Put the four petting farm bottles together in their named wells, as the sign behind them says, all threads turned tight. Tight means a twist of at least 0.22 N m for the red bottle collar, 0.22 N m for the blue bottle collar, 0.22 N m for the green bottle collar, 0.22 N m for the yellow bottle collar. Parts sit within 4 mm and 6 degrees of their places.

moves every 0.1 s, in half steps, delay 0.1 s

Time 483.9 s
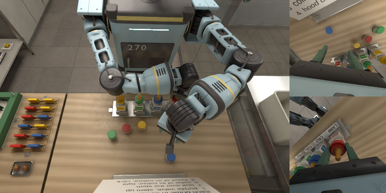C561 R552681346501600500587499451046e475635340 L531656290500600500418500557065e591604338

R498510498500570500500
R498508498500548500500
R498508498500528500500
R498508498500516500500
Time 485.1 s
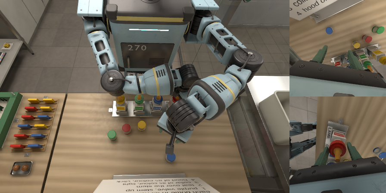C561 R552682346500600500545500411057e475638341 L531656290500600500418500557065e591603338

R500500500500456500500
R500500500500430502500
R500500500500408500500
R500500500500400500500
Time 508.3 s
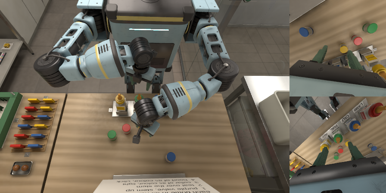C561 R500653348500600500592500460064e427611337 L504678303500600500421500561065e576613335

R400508507500482500500 L434558535500504500500
R398508507500482502500 L434558535500504500500
R404508506500484502500 L443550529500504500500
R414508506500484502500 L455542522498504500500
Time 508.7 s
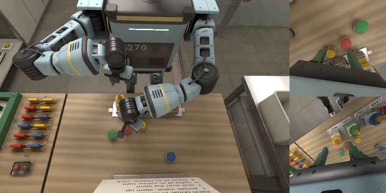C561 R478655349501600500596499473064e404615347 L489691311500600500422500563065e563620335

R428506503500486502500 L469536515
R444504503500490502500 L480528511
R462502502 L490518506
R476502501500498500500 L498510500
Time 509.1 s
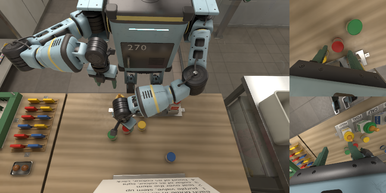C561 R463656350500600500598500482064e389617359 L483698314500600500423500564065e555626337

R488502501
hold
hold
L502514500
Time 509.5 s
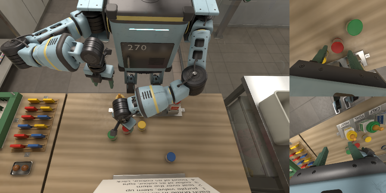C561 R461656350500600500599500483064e386618362 L483699314500600500423500564065e555626337

L502532498
L502544500e494518504
L500542500
L500536500
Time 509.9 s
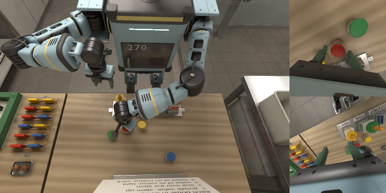C561 R461656350500600500599500483064e386618362 L483706314500600500423500564065e554629338

L500530500
L502518498
L502508500
L500502500
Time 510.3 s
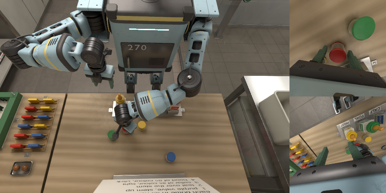C561 R461656350500600500599500483064e386618362 L483711314500600500423500564065e553633339

hold
L500500500500502500469
hold
hold
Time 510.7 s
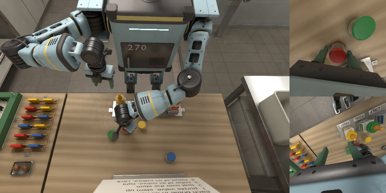C561 R461656350500600500599500483064e386618362 L483712314500600500424500565052e553633339

hold
hold
hold
L500480500500496500500
L502456500500492500500
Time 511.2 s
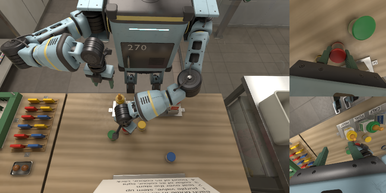C561 R461656350500600500599500483064e386618362 L484711314500600500423500564043e553633339

L508432504500484500500
L516418509502476500500e529448487
L529408513502470500500e541438486
L539408518500468500500e554440489
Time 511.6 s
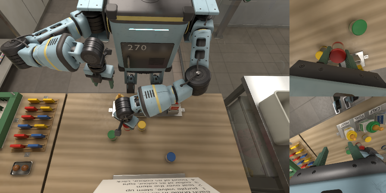C561 R461656350500600500599500483064e386618362 L486695315500600500415500553043e558625336

L551410524500468500500e566442491
L561418529502468500500e572448497
L572430535502468500500e578454500
L576436537500468500500e582456508
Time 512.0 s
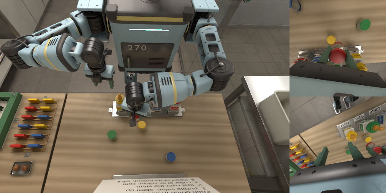C561 R461656350500600500599500483064e386618362 L498676321500600500405500530043e572612335

L584446538502468500500e587464512
L586450538502468500500e587466518
L590460542502468498500e589472524
L592462542502468498500e591474530
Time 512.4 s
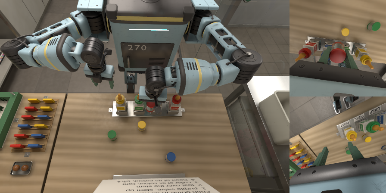C561 R461656350500600500599500483064e386618362 L517664329500600500400500506043e591604337

L592468544502468500500e592480538
L592472544502468500500e592486544
L588474540500470500500e586486548
L582484538502472500500e578494548
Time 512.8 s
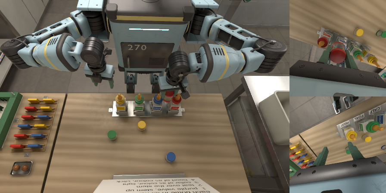C561 R461656350500600499599500483064e386618362 L537657338500600499402499482043e611599346

L566496531502478500500
L549508522500484498500
L529532513502490498500
L510546506502494500500
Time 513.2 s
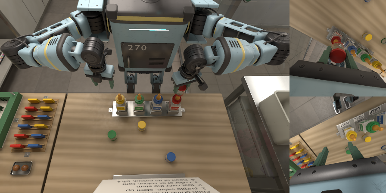C561 R461656350500600499599500483064e386618362 L550657345500600500406500467043e626599355

L502548500
L502540500
L500524500
L500510500
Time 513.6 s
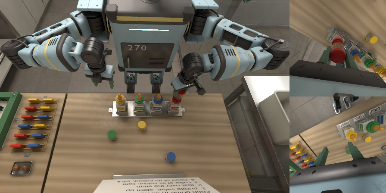C561 R461656350500600500599500483064e386618362 L551667345500600501406500466043e627604355

hold
hold
hold
L496506500503500488500
L494514500507500478500e450486466
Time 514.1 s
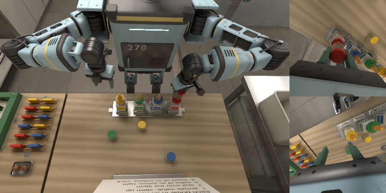C561 R461656350500600499599500483064e386618362 L551668345500600500406500466043e627605355

L494516498507500476500
L496514498507500480500
L498512500505500488500
L502508500
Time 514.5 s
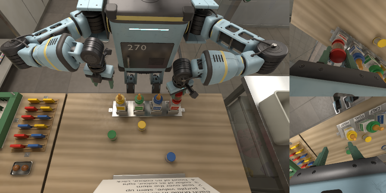C561 R461656350500600500599500483064e386618362 L549671345516598506407517466043e617603348

L504504502
L504504502498500504500
L504504502497500512500
L504504502493500518500
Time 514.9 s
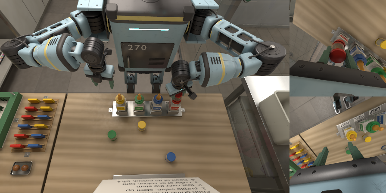C561 R461656350500600500599500483064e386618362 L550672345517598506408518466043e617604347

L502504502493500520500
L502504502493500518500
L502504500495500512500
L500504500498500508500
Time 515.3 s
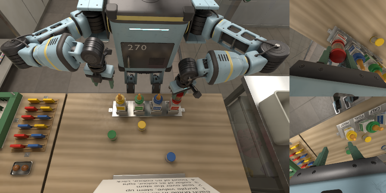C561 R461656350500600499599500483064e386618362 L551673345503600501406503466043e625607353

hold
L500504500
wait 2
L500508500
L500514500
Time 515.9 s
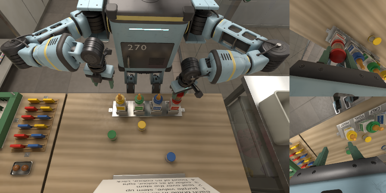C561 R461656350500600500599500483064e386618362 L551673345500600500406500466043e627608354

L500518500
L500524500
L502526500
L500526502
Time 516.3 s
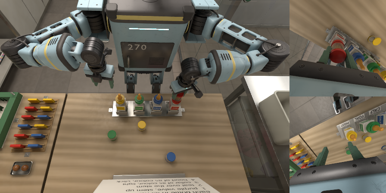C561 R461656350500600500599500483064e386618362 L551674345500600500406500466043e627608354

L500528502
hold
L500520502
L500512502
L500504502
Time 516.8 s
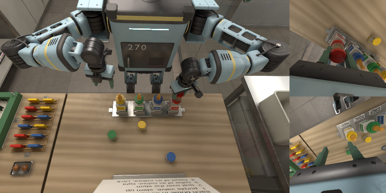C561 R461657350500600500599500483064e386618362 L551674345500600500406500466043e627608354

L500498502
L500492502
L500490500
L500492500
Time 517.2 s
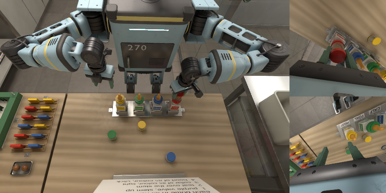C561 R461656350500600499599500483064e386618362 L551673345500600500406500466043e627608354

hold
hold
hold
L500504502
L500510502
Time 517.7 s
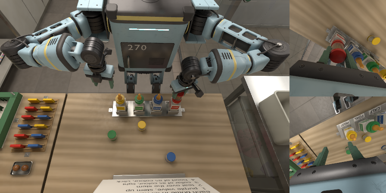C561 R461656350500600499599500483064e386618362 L551672345500600500406500466043e627607354

L500510500
L500506500
hold
L500502502
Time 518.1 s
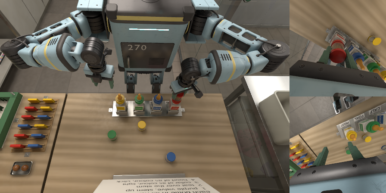C561 R461656350500600499599500483064e386618362 L551674345500600500406500465043e627608354

hold
hold
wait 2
L500502500500500500513
hold
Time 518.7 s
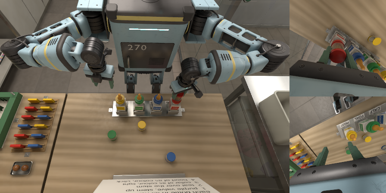C561 R461656350500600499599500483064e386618362 L551674345500600500406500465043e627608354

hold
hold
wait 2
R514510489 L500480500e500482502
R529522479 L500460500
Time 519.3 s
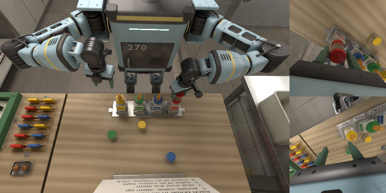C561 R461656350500600499599500483064e386618362 L551674345500600500406500465056e627608354

R545532468 L502448498
R556540459 L502444496500500500508
R566548453 L497456484502498500500
R570552451 L495474468502496500500
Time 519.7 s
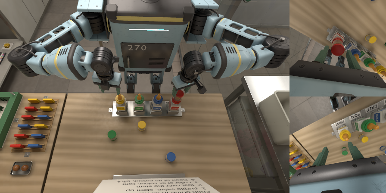C561 R470663344500600500599500483064e394622354 L551663345500600500406500465064e628602356

R572554449500500500500e568524457 L491500446500492500500
R572554447e570522461 L489518426500490500500
R574554447e571524467 L488534414500490500500
R572554449 L488542408498488500500
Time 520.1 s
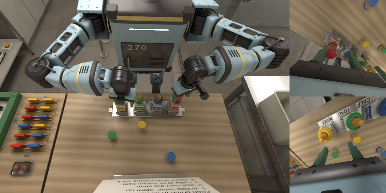C561 R486674333500600500599501483064e410627344 L549662334500600501408500460064e624602353

R568556451 L486544407498488500500e461520470
R562562455 L486546407500488500500e454520468
R548562464 L486544405498488500500
R535556474 L486542405498488500500
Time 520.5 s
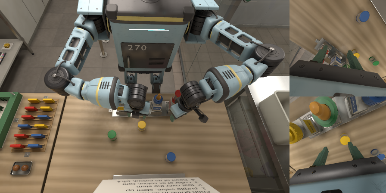C561 R501687322499600501598501483064e425634339 L546671314500600501412501452064e616607346

R519550487 L486546407498486500500
R510538494 L484546407498486500500
R502522496 L484548411498488500500e433530475
R500510498 L486552417498488500500e429532477
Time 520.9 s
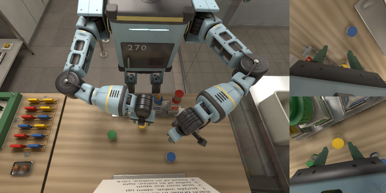C561 R506698319500600500598500483064e431639338 L543681293500600501417500444064e603614340

L489556430498490500500
L494556452498492500500
L497548470498494500500
L497538486498496498500
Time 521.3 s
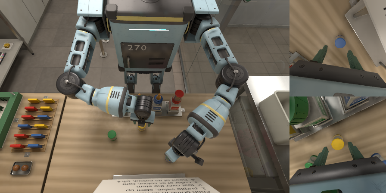C561 R506699318500600500598500483064e431640339 L541693278500600501422500437064e589622336

L498524496
L500512500
L500504500
hold
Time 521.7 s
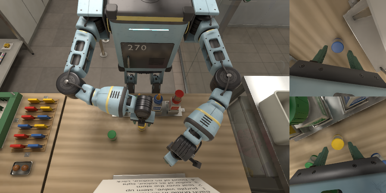C561 R506699318500600500598500483064e431640339 L540699276500600500423501436064e586626336

hold
R500516502
R500534502
R500544502
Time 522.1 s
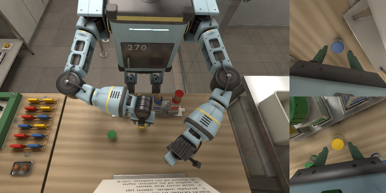C561 R506700318500600500598500483064e431640339 L540699276500600500423500436064e586626336

R502544502
R500536500
R500528500
R500516500
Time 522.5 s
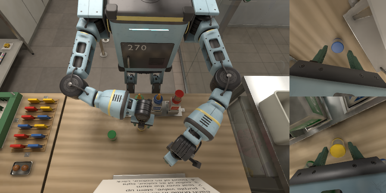C561 R506710319500600500598500483064e432645340 L540699276500600500423500436064e586626336

R500508502
R500504500
hold
hold
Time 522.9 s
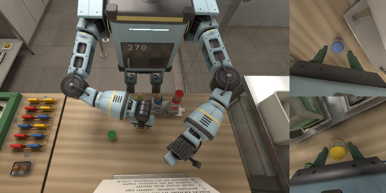C561 R506712319500600500598500483064e432646340 L540699276500600500423500436064e586626336

R502498500500500500469
hold
R500500500
hold
